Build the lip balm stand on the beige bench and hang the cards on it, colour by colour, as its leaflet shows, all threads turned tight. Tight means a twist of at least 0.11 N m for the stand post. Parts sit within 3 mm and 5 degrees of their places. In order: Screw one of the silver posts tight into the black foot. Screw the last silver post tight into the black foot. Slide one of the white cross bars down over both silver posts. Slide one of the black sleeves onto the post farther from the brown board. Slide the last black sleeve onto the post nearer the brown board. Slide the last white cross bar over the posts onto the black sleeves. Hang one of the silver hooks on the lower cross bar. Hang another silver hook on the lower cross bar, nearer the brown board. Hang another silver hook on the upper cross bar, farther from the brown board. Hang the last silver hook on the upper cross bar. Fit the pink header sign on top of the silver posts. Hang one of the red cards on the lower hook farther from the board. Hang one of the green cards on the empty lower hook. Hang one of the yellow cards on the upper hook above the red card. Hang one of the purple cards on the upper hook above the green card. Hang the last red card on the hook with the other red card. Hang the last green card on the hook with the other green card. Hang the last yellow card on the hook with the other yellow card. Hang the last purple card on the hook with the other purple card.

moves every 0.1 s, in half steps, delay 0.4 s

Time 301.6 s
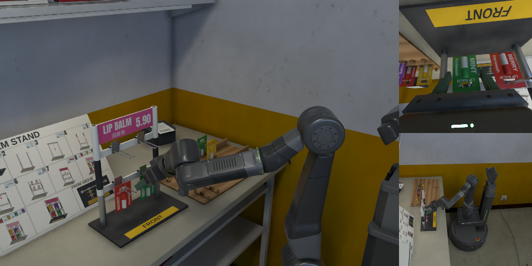C522 R463653512444568548434499425069e582587468

R564506488498502492500
R561514526496504488500
R554518562494506486500
R545518584497506484500
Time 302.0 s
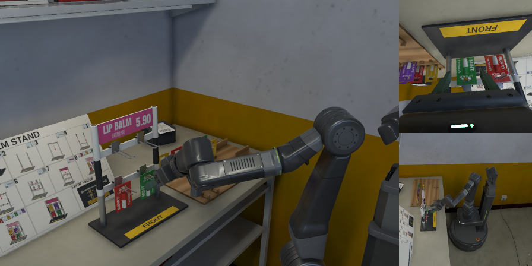C522 R474648503444567548434499425069e595588468

R539514593496504486500
R539512597496504488500
R541506597498504492500
R541502595
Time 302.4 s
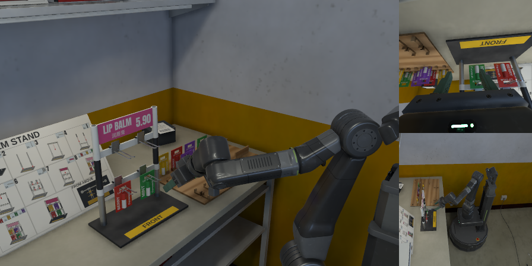C522 R487651507450572548432503426065e605590468

R543498595500502498500
R543498595500502500500
R545494595500500504500
R545492593500500506500
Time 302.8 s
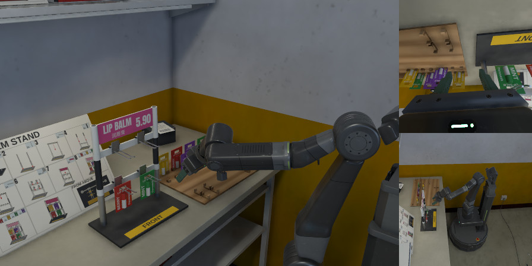C522 R496653528458578547431506428065e602589462

R545492593502500506500
R543494595504500508500
R543494595504498508500
R543494595504498508500
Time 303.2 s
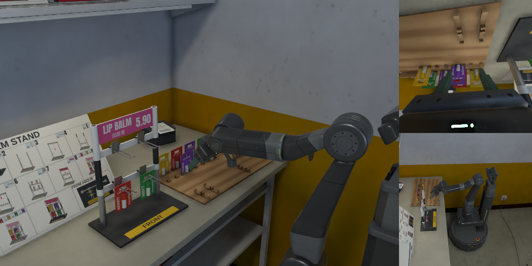C522 R505653549457578546431505428065e596588459

R541496591506498508500
R537498583506496508500
R530498567506496508500
R522498549
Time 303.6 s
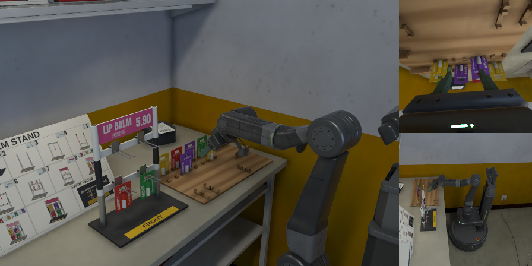C522 R515651569452574546432502427065e587588463

R513498528502500502500
R506500512
hold
R500498500
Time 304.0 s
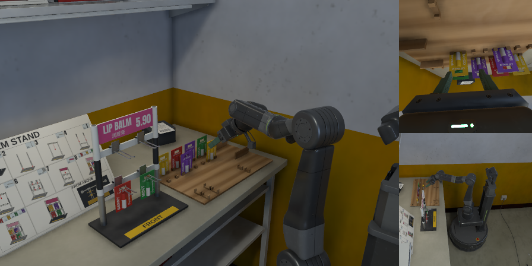C522 R523651588446569547434500425065e581588473

hold
hold
hold
hold
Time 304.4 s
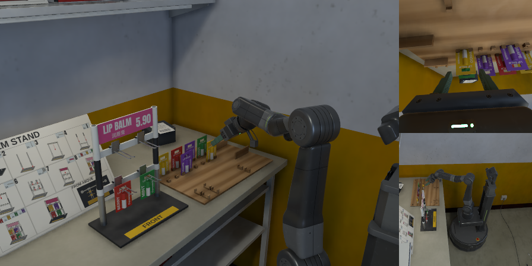C522 R525651592445568548434500425065e580588476

hold
R494508502
R490516508
R483528515
R477534519
R477536517
R479532515
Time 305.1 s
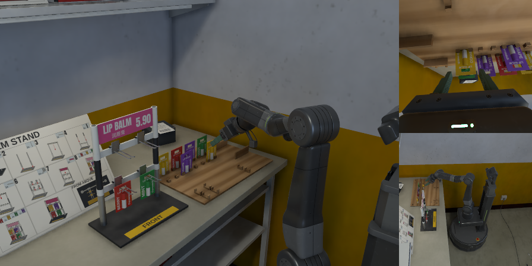C522 R524652592445569548434500425065e579588476

R484526513
R488518510
R494508504
hold
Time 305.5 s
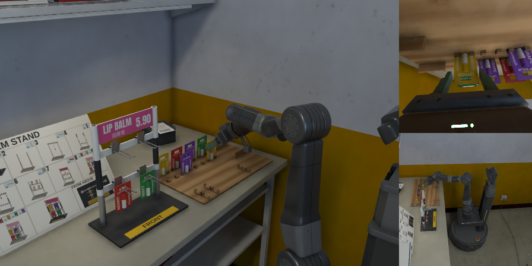C522 R519659596445569548434500425065e576589482

hold
R502498498500500500496
hold
hold
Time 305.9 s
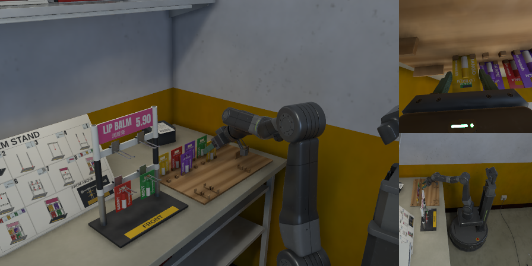C522 R517663598445569548434500425065e574589486

R500500498502500500496
hold
hold
R500500498498500500496
hold
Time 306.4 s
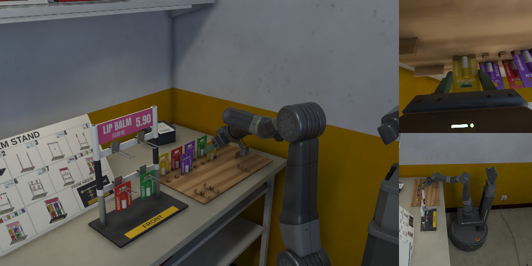C522 R517663598445568548434500425059e574589486

hold
R500488500
R500474498
R498456494
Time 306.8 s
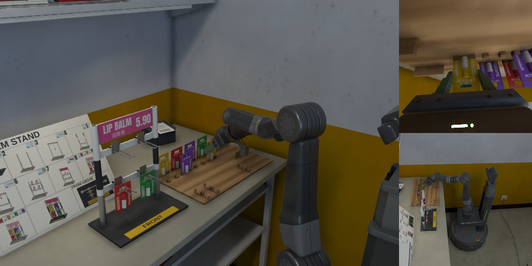C522 R517663598445568548434500425059e574589486

R497446484502500498500
R489446458500502494500
R478448429500502494500
R475454413500502492500
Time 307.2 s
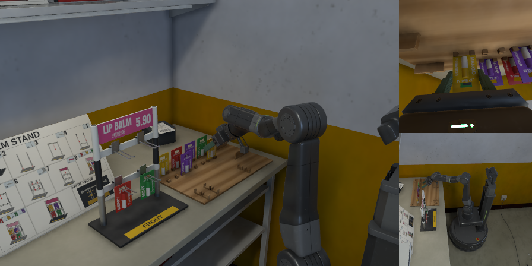C522 R517659598445569548434500425059e575589485

R473458407500502490500
R471462405500502492500
R471468403498502494500
R469474401498502494500
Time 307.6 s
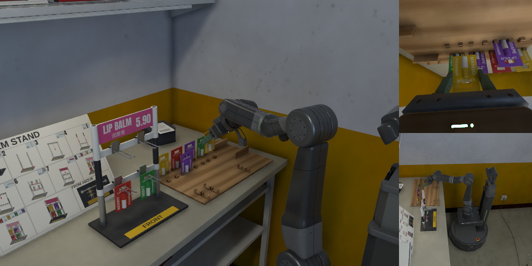C522 R514648587448570549433503426059e578588476

R467478401
R465482401498500498500
R465486401498498498500
R463488401498498498500
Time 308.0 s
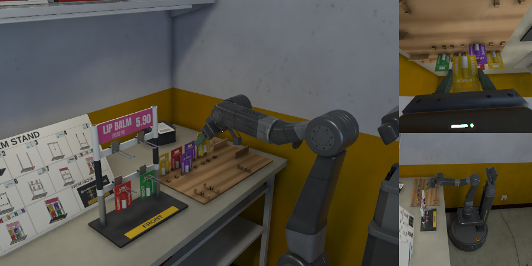C522 R508640566454574550432507427059e587588463

R463488399
R461492399496498498500
R461494401
R457494403498498500500
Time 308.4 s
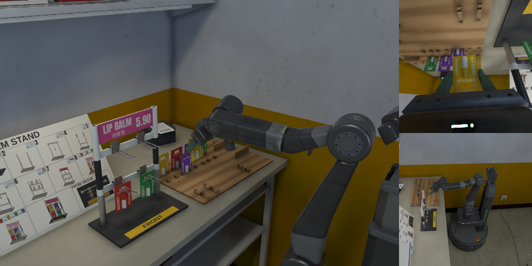C522 R500636544456575550432508427059e598589459

R455492403498496502500
R451490404498496504500
R447486406498498504500
R441484410498498506500
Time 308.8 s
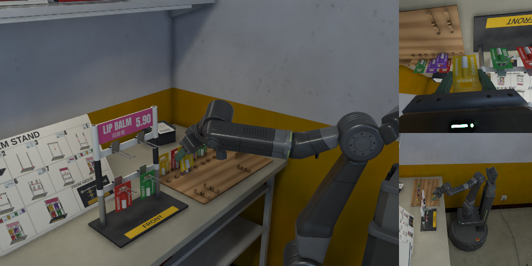C522 R492634522457576549432508427059e604590463

R435480414500498508500
R430476424502496508500
R430474434502496510500
R440476450500498510500
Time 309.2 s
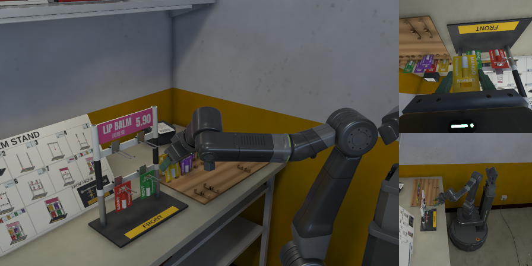C522 R482631501454574548433506426059e601589469

R455480467502498510500
R473488483
R488494494
R496498500
